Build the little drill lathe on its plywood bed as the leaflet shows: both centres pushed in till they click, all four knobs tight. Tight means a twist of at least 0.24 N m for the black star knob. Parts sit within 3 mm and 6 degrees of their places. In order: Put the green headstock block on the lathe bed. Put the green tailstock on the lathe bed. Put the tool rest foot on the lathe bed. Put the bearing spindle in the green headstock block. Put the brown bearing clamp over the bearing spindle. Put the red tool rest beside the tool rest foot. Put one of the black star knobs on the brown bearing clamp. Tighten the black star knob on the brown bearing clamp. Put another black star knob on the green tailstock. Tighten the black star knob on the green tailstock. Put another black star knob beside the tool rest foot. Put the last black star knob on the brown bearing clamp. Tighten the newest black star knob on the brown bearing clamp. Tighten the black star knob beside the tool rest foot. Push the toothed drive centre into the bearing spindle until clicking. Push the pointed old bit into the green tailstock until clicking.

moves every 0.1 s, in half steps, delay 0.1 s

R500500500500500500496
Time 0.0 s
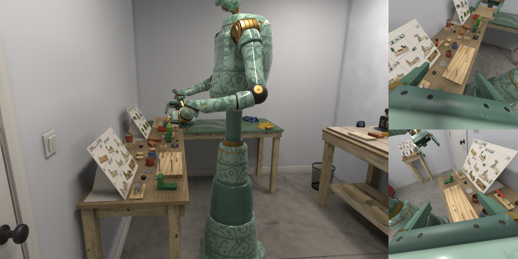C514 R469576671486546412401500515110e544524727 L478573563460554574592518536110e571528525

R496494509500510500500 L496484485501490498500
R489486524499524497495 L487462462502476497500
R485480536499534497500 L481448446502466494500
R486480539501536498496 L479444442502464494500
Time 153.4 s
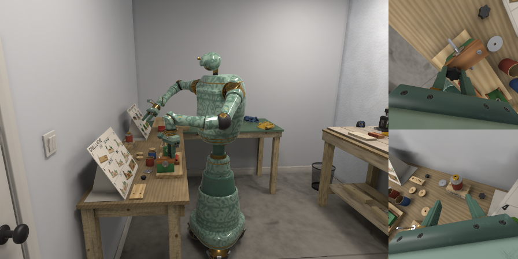C514 R402605743441564450436500577058e472540826 L469625593499600500452500588030e542573586

L500500500502610501500
L500500500500608500500
L500500500500600500500
L500500500500564500500
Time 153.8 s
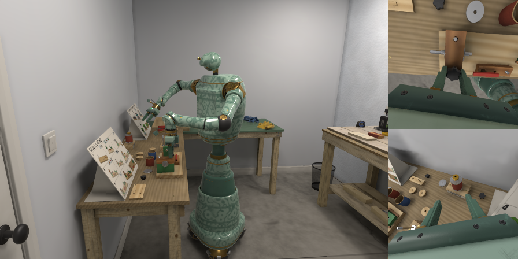C514 R402605743441564450436500577058e472540826 L469625593499600500530500596030e542576588

hold
L500500500500504500500
hold
hold
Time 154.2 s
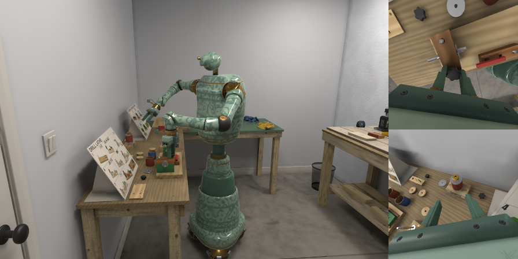C514 R402605743441564450436500577058e472540826 L469625593499600500547500588030e542576588

L500500500500500500510
L500500500500500500508
hold
hold
L502498501500492500500
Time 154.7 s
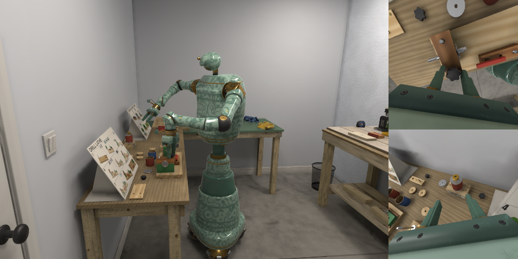C514 R402605743441564450436500577058e472540826 L469625593499600500547500588038e541576588

L502498501502456501500
L501498498502416501500
L501500498500396500500
L500500500500392500500
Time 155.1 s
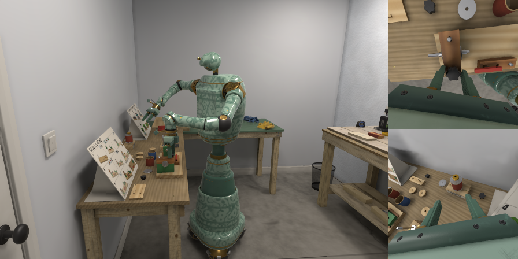C514 R402605743441564450436500577058e472540826 L469625593498600500507500600038e542574587

L500498500500392500500
L500498500501392498500
L502500501501390498500
L502500501500390500500
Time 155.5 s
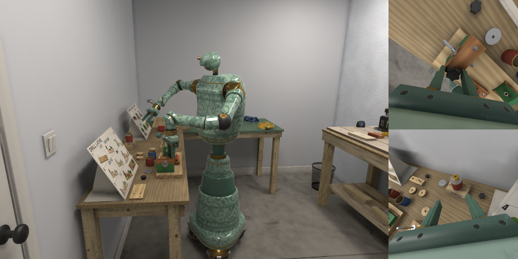C514 R402605743441564450436500577058e472540826 L469625593499600500433499574038e542572586

L500498500500392500500
L500498500502392501500e501496498
L500500500502392501500
L503500499501392498500
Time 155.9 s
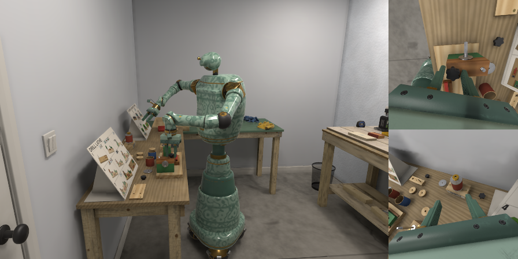C514 R402605743441564450436500577058e472540826 L468625593498600500400498503038e542571585

L503500499501392498500
L500498500500392500500
L500500500500392500500
L500498500503392499500
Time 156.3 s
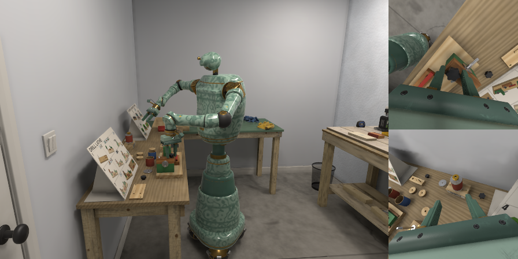C514 R402605743441564450436500577058e471540826 L469625593499600500429499430038e542568584

L502498501503392499500
L502498501500392500500
L500500500500392500500
L500500500500392500500
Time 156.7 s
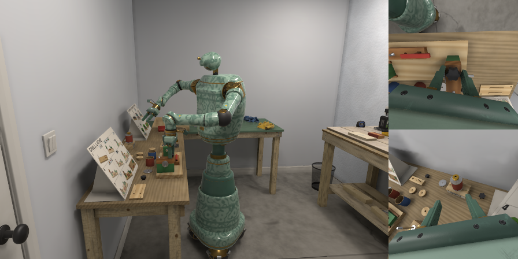C514 R402605743441564450436500577058e471540826 L469625593498600500501500400038e541566583

L500500500503392499500
L500498500503392499500
L503498499500392500500
L502498501500392500500
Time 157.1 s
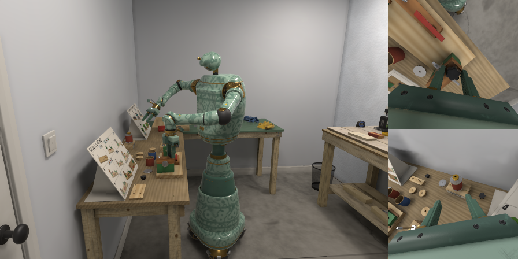C514 R402605743441564450436500577058e471540826 L469625593499600500573501431038e541564582

L500498500502392501500
L500500500503400499500
L500500500500436500500
hold
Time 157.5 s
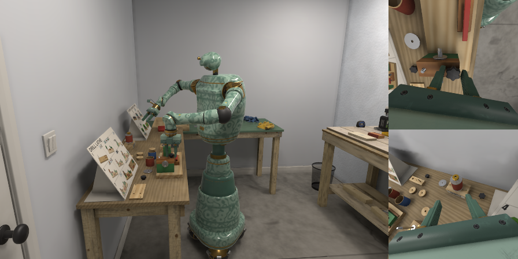C514 R402605743441564450436500577058e472540826 L469625593499600500600501499038e541562582

L502498501500498500500
L502498501500500500462
L500500500500500500500
L500500500
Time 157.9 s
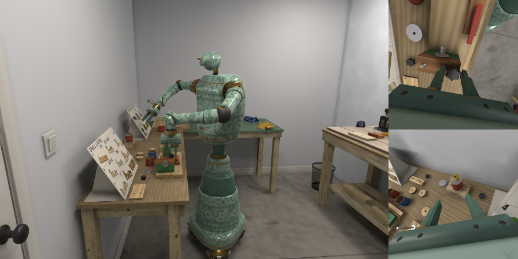C514 R402605743441564450436500577058e471540826 L469625593499600500600501504030e541562582

hold
L500500500500508500500
L500500500500546500500
L500500500500586500500
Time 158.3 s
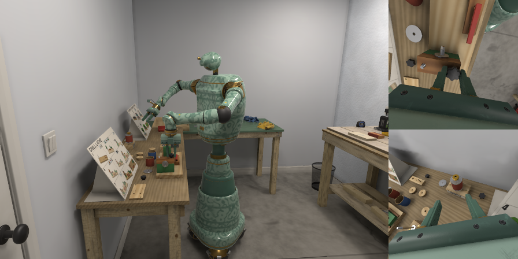C514 R402605743441564450436500577058e471540826 L469625593499600500599501489030e541562582

L500500500500604500500
L500500500500606500500
L500500500499608502500
L500500500499608502500
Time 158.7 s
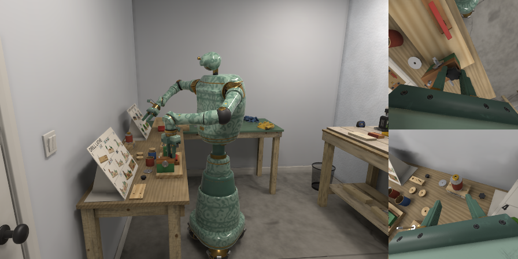C514 R402605743441564450436500577058e472540826 L469625593499600500563501422030e541564583

L500500500499608502500
L500500500499608502500e501518506
L500500500499610502500
L500500500499608502500
